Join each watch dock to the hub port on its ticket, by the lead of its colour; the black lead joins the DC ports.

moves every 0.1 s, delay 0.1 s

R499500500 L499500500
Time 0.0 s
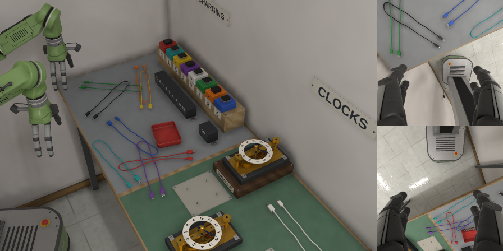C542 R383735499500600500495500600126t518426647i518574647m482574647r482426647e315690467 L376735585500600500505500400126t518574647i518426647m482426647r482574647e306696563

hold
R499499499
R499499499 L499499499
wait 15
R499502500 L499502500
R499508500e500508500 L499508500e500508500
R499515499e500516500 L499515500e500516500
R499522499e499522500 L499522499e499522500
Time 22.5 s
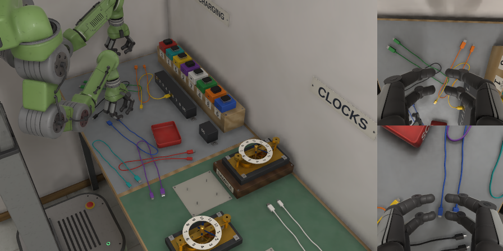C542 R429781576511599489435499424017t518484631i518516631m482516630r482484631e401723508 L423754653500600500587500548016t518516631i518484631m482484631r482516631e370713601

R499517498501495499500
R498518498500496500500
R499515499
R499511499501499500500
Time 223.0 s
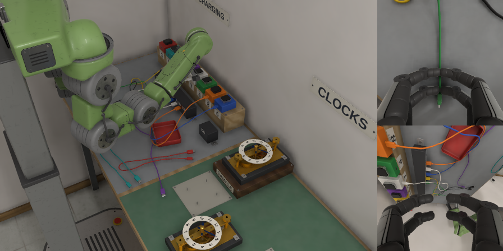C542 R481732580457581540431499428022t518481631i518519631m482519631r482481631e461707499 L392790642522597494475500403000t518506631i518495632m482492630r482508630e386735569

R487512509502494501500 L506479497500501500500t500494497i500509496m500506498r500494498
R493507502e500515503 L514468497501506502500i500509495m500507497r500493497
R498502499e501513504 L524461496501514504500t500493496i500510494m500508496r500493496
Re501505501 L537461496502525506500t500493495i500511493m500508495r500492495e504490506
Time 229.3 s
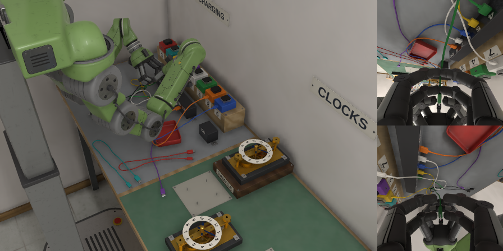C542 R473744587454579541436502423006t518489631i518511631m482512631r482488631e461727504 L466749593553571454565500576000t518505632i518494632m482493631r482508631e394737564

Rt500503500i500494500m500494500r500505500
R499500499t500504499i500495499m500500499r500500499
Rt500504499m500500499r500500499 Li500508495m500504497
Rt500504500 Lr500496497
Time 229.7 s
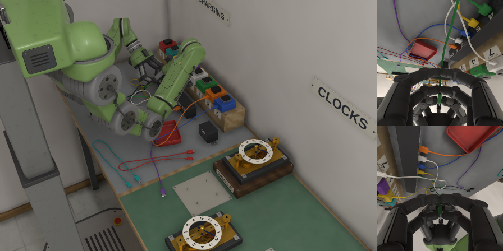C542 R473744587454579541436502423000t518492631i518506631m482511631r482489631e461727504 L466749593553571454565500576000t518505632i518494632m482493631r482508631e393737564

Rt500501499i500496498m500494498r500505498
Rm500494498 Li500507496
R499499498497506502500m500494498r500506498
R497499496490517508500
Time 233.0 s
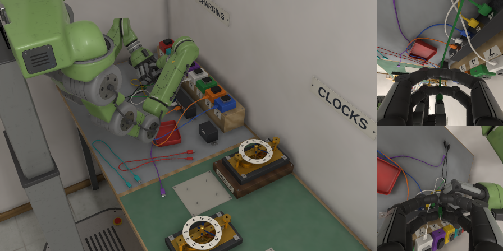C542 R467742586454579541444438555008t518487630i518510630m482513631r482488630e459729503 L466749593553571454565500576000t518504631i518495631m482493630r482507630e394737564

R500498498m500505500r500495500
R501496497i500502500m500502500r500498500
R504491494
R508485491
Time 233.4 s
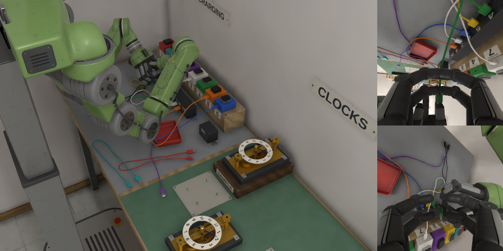C542 R467741586454579541444438556020t518482630i518518631m482518631r482482630e459728503 L466749593553571454565500576000t518504631i518495631m482493630r482507630e393737564

R512478488
R513477487
R511481490
R507487493
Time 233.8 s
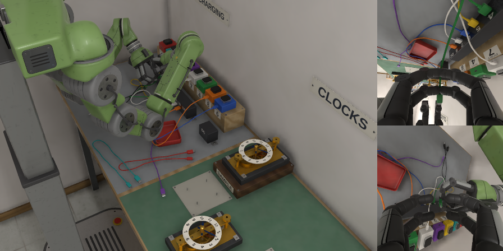C542 R473732581454579541444438555020t518482630i518518631m482518631r482482631e463724504 L466749593553571454565500576000t518504631i518495631m482493630r482507630e393737564

hold
R500498498
hold
hold
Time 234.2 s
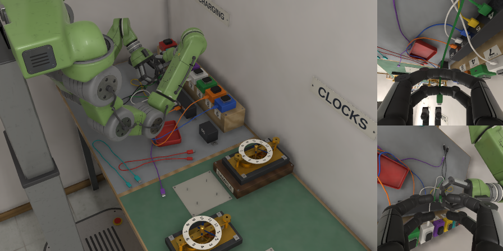C542 R474730580454579541444438555020t518482630i518518631m482518631r482482631e463722503 L466749593553571454565500576000t518504631i518495631m482493630r482507630e393737564

hold
R505503493498500498500 L504500499503494504500
R512508486495499495500 L509502499506486509500
R520513477493499491500 L515504498509478515500
R527517470491500488500 L520505497510471520500
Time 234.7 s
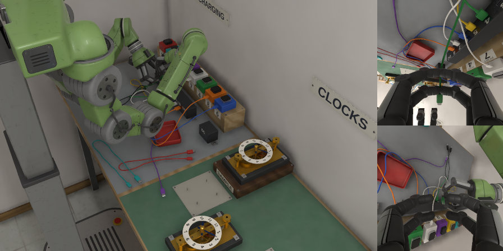C542 R478732577457583537441444558020t518482630i518518631m482518631r482482631e462717500 L469751593552578465554501584000t518504631i518495631m482493630r482507630e394738562

R533522464488500486500e493477484 L525505497509465525500e507500500
R536524463487500485500 L528506497507462527500e537490510
R532521468488500486500 L526505497503467525500
R526518474490500488500 L522504498500473520500
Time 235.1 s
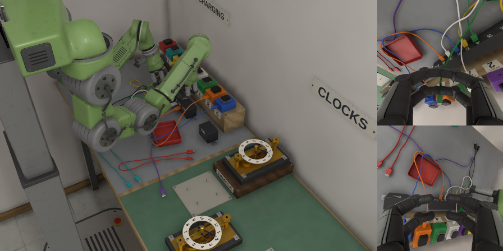C542 R492742561475594522432467565020t518482630i518518631m482518631r482482631e459711494 L479754593528596497506501600000t518504631i518495631m482493630r482507630e407734564

R522514477491499489500 L519503499499476517500
R522514476491500489500 L520507499497476518500
R524516474491500489500 L525514500494473519500
R523516476492500490500 L524517502494477515500
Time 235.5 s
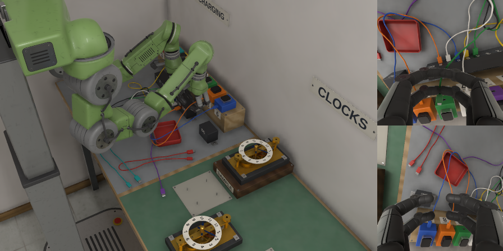C542 R503749550490599508428487568020t518482630i518518631m482518631r482482631e458711492 L488757592500600499469501595000t518504631i518495631m482493630r482507630e424721568

R518512482493500492500e497495495 L517518503497487508500
R510507489495500495500 L508514503499495503500
L502506501
R498499498500500499500
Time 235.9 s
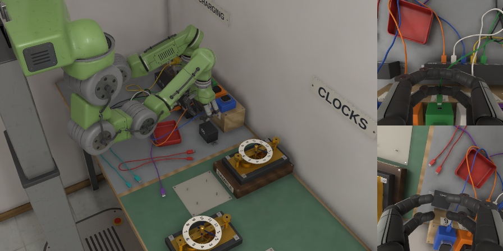C542 R510754543499600499427500569020t518482630i518518631m482518631r482482631e457710490 L495764593488599493452500588000t518504631i518495631m482493630r482507630e431720571

hold
hold
hold
hold
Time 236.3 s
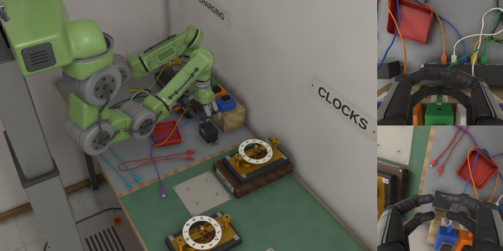C542 R510754543500600500427500569020t518482630i518518631m482518631r482482631e457710490 L494764593489599494452500588000t518504631i518495631m482493630r482507630e431720571

hold
L498499500
hold
L498499500
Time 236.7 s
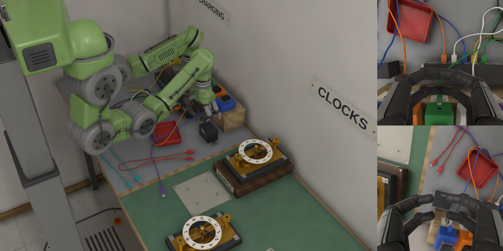C542 R510754543500600500427500569020t518482630i518518631m482518631r482482631e457710490 L495764593489599494452500588000t518504631i518495631m482493630r482507630e431720571

hold
hold
hold
L503498501
L506497502500500501500
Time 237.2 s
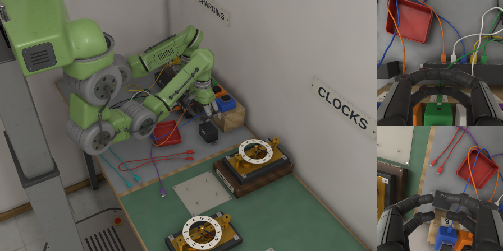C542 R510754543500600500427500569020t518482630i518518631m482518631r482482631e457710490 L495764594489599494452500588000t518504631i518495631m482493630r482507630e431720571

L505498502
L503501502
L502502502e503497502
Re501500501 L502502501e502495501
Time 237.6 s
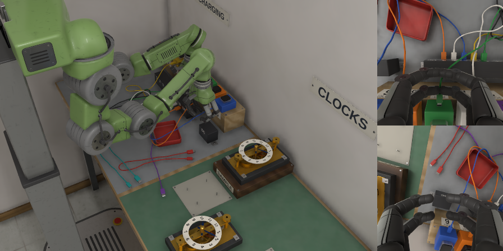C542 R510754543500600500427500569020t518482630i518518631m482518631r482482631e457710490 L497764595488599494452500588000t518504631i518495631m482493630r482507630e434718572

L501502500e502497501
Re501502501 L501502500e502498501
L502500501
L502499501
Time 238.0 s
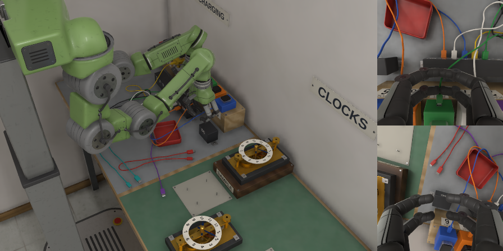C542 R510754543500600500427500569020t518482630i518518631m482518631r482482631e457711490 L498765595488599493452500588000t518504631i518495631m482493630r482507630e434717573

L503498502
L505497503
L506496504
L507495505
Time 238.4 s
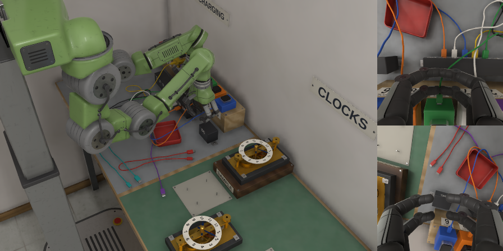C542 R510754543500600500427500569020t518482630i518518631m482518631r482482631e457711490 L499765596488599493452500588000t518504631i518495631m482493630r482507630e436716573

L507497504m500533468
L507496505
Lr500468468
L507496505
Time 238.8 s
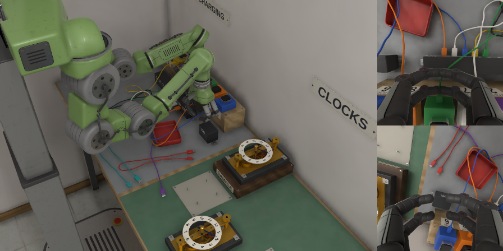C542 R509754543500600500427500569020t518482630i518518631m482518631r482482631e457711491 L499765596488599493452500588000t518504631i518495631m482493630r482507630e437715574

hold
hold
hold
hold
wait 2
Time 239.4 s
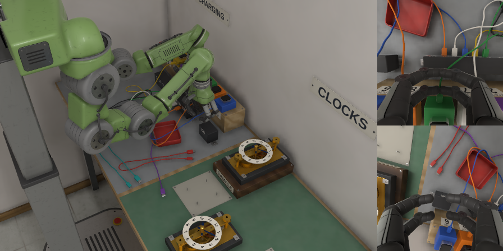C542 R509754543500600500427500569020t518482630i518518631m482518631r482482631e458711491 L499765596488599493452500588000t518504631i518495631m482493630r482507630e437716574

hold
hold
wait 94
R498501502500492500500 L503497502t500477479i500534466m500532469r500468469
R494502502500482500500 L500499500500500500500t500485487i500525478m500524480r500476480
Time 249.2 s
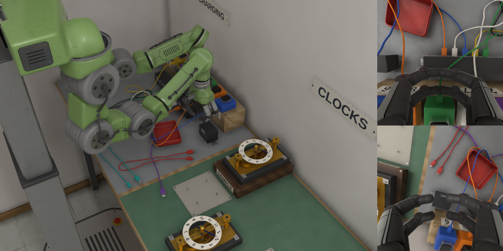C542 R509754543500600500426500568020t518482630i518518631m482518631r482482631e457711490 L499765596488599493452500588000t518504631i518495631m482493630r482507630e436716573

R489502503500471500500 L499499499t500501496i500505493m500506494r500494494
R485501504500462500500 L499497499t500511500i500490499m500493500r500508500
R481500505500455500500 L496491497t500511501i500489500m500490500r500510500
R479500506500450500500 L493481496m500489501r500511501
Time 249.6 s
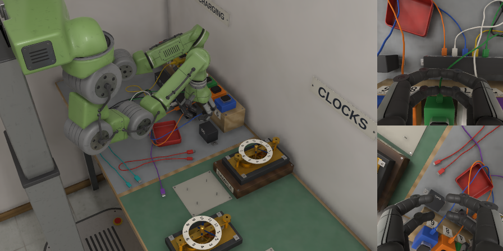C542 R505755545500600500404500526020t518482630i518518631m482518631r482482631e454709489 L499765596488599493452500588001t518510629i518492629m482491629r482509629e436716573

R479501508500449500500 L490470497m500494501r500505501
R479501510500449500500 L486464502500500499500t500501500m500499500
R478501512500449500500 L476476517502500497500m500501500r500499500
R478501513500448500500 L465494531503499495500
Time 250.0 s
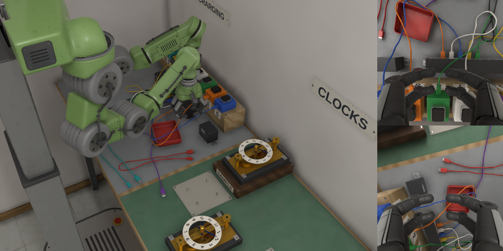C542 R496755549500600499412500452020t518482630i518518631m482518631r482482631e450707489 L495752596490599494452501588015t518516631i518484631m482483630r482517631e430709573

R478501514500448501500 L465506535504499494500
R476501515500449501500 L470511532504500494500
R475502516501449500500e495502505 L479511524503500496500
R474502515501449500500 L486507515502500498500
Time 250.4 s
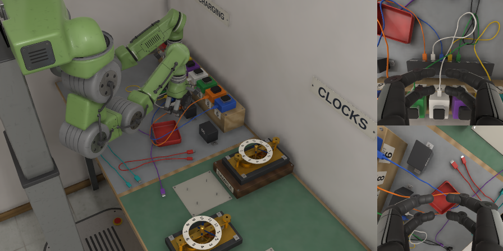C542 R486756556500600499470499405020t518482630i518518631m482518631r482482631e448705490 L481755611499600499451501587015t518516631i518484631m482484630r482516630e419718574

R476501513501453501500 L493502506
R478500511500459501500
R482500508500470500500
R487500506501480500500
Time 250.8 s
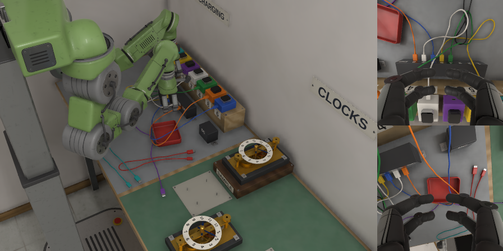C542 R476757562500600499535499406020t518482630i518518631m482518631r482482631e446704492 L479756614500600500451500587015t518516631i518484631m482484630r482516630e418719574

R493500502501490500500e499507502 Le494479496
R498500500500497500500
hold
R500499499
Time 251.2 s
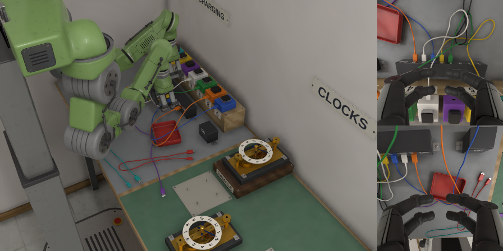C542 R474757563500600499547499412020t518482630i518518631m482518631r482482631e445705492 L479756614500600500451500587015t518516631i518484631m482484630r482516630e418719574

hold
hold
B499503500
B494511500
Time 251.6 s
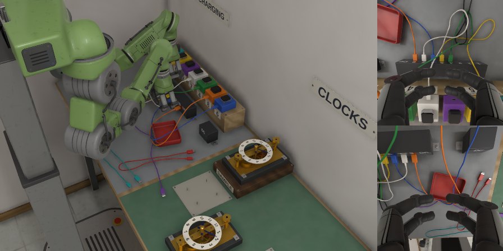C542 R474757563500600500547500412020t518482630i518518631m482518631r482482631e445705493 L479756614499600500451500587015t518516631i518484631m482484630r482516630e417719574

B488522500
R496499501500500500500 B482534500
B477543499
B473551499
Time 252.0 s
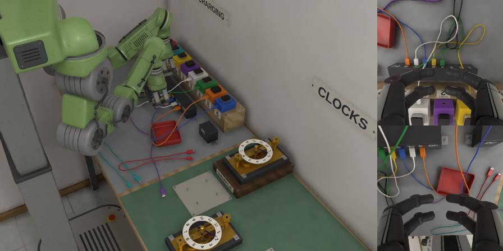C542 R462757571499600500547500412020t518482630i518518631m482518631r482482631e432705500 L467756621499600500451500587015t518516631i518484631m482484630r482516630e405719582

B471555500
L500500500 B471556500
B471554499
B474549499
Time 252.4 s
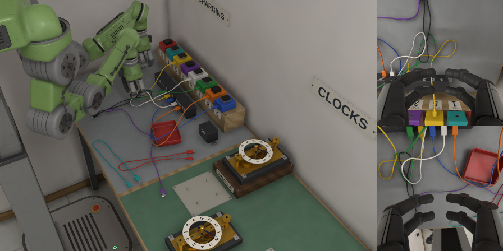C542 R438757586500600500547500412020t518482630i518518631m482518631r482482631e410705515 L443757637500600500452500587015t518516631i518484631m482484630r482516630e382719597

B477543499
B482535500
B487524500
B493512500
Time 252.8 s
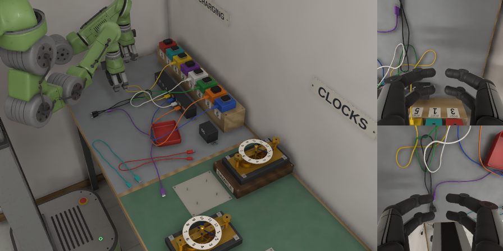C542 R423757596500600499547499412020t518482630i518518631m482518631r482482631e395705525 L428756646500600500452500588015t518516631i518484631m482484630r482516630e368719607

hold
hold
hold
hold
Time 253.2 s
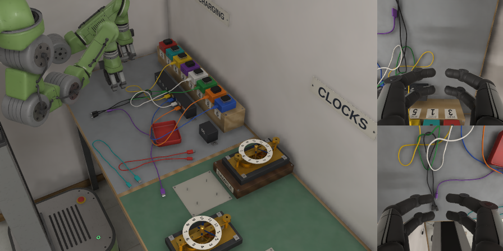C542 R424757595499600500547500412020t518482630i518518631m482518631r482482631e394705525 L429757646499600500452500588015t518516631i518484631m482484630r482516630e367719607

hold
hold
hold
hold
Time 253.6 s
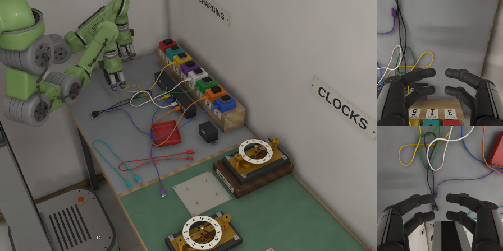C542 R423757596500600500547500412020t518482630i518518631m482518631r482482631e394705525 L428757647500600500452500588015t518516631i518484631m482484630r482516630e367719607

hold
R504503496500507500500
R506508493500516500500
R510513490500527500500
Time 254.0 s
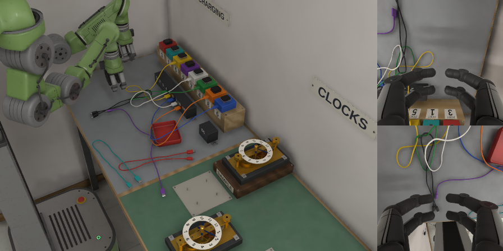C542 R424759595500600500537500407020t518482630i518518631m482518631r482482631e394707524 L428757646500600500452500588015t518516631i518484631m482484630r482516630e367719607

R513518487500536500500
R515521484500542500500
R516524482500546500500
R516525482500549499500
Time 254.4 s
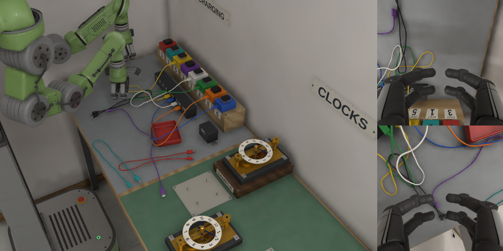C542 R431768588499600500477500403020t518482630i518518631m482518631r482482631e395714521 L428757646500600500452500588015t518516631i518484631m482484630r482516630e367719607

R514524482500549499500
R511521485500544500500
R509518488500537500500
R507514491500528500500
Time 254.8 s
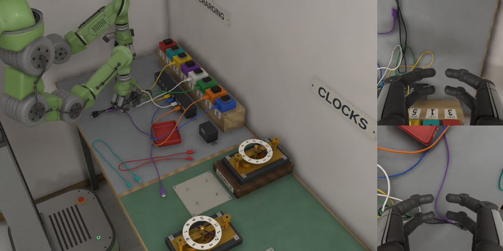C542 R436777582499600500423499437020t518482630i518518631m482518631r482482631e395720517 L428756646500600500452500588015t518516631i518484631m482484630r482516630e367719607

R504509494500518499500
R502504496500510499500
hold
hold
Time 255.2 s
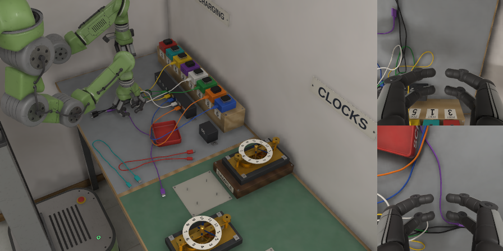C542 R438780580500600500412500452020t518482630i518518631m482518631r482482631e395722516 L428757646500600500452500588015t518516631i518484631m482484630r482516630e367719607

hold
R499504500t500502500i500497499m500497499r500503499
R499509500t500508497i500489495m500489495r500511495
R499515500t500503499i500496498m500496498r500504498
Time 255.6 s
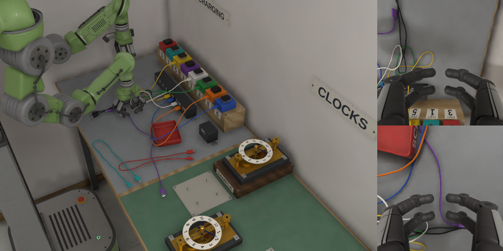C542 R437782581500600500413500451015t518484630i518515630m482515630r482485629e395723516 L428757646500600500452500588015t518516631i518484631m482484630r482516630e367719607

R499518500t500508496i500489494m500489494r500511494
R499519500t500497502i500505503m500504503r500495503
R499517500i500505503r500495503
R499513499m500507504
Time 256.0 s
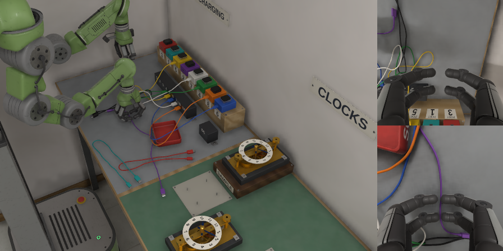C542 R437790581500600500413500451011t518486630i518513629m482512629r482487629e395725517 L428757646500600500452500588015t518516631i518484631m482484630r482516630e367719607

R499508499
hold
hold
R499500499
hold
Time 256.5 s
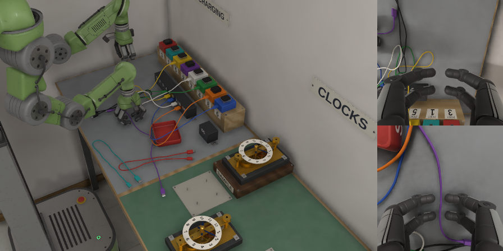C542 R437792581500600500413500451015t518484630i518516630m482516630r482484630e395726517 L428757646500600500452500588015t518516631i518484631m482484630r482516630e367719607

hold
R500501499t500506500i500495500m500495500r500504500
hold
R500501499r500505500
Rt500503500i500495500m500495500r500505500
Rt500503500i500495500m500495500r500504500
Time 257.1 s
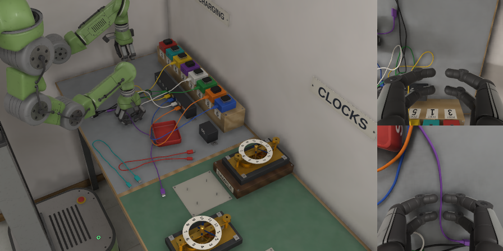C542 R437792581500600500413500451005t518490630i518511630m482511630r482488630e395726517 L428756646500600500452500588015t518516631i518484631m482484630r482516630e367719607

Rr500504500
Rt500503500i500495500m500495500r500505500
Rt500504500i500495500m500495500
Rr500505500
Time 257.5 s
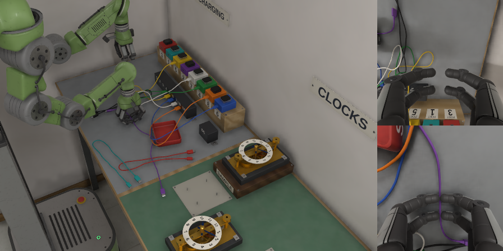C542 R437792581500600500413500451000t518492631i518507631m482508631r482492631e395726517 L428756646500600500452500588015t518516631i518484631m482484630r482516630e367719607

Rt500505500i500494500m500494500r500506500
Rt500502498i500497498m500497498r500503498
R499503499t500505496i500492495m500492495r500508495
Rt500508494i500488492m500488492r500512492
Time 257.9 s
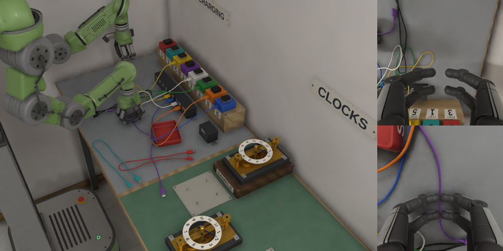C542 R437792581500600500413500451000t518493632i518507632m482507632r482492632e395725517 L428756646500600500452500588015t518516631i518484631m482484630r482516630e367719607

R500503498i500487492m500487492r500513492
R500500493499500501500
R501497485499501501500t500508495
R502495476499502502500
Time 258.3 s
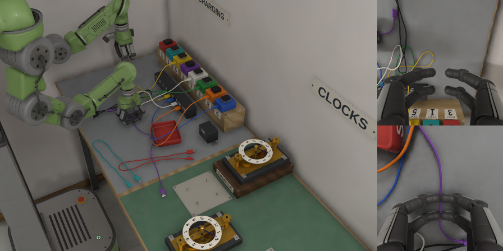C542 R438792579499600499413499451000t518493631i518507631m482507631r482493631e394725515 L428757646500600500452500588015t518516631i518484631m482484630r482516630e367719607

R502493468498503503500
R502494461497504504500
R503497457497505505500
R503498456497505505500e491494485
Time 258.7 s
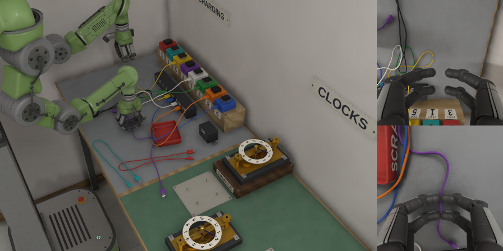C542 R438789565494600497410493456000t518493631i518507631m482507631r482493631e391725508 L428756646500600500452500588015t518516631i518484631m482484630r482516630e367719607

R503499455497504505500
R503499456497504505500
R503500457497504505500
R503501461498504504500
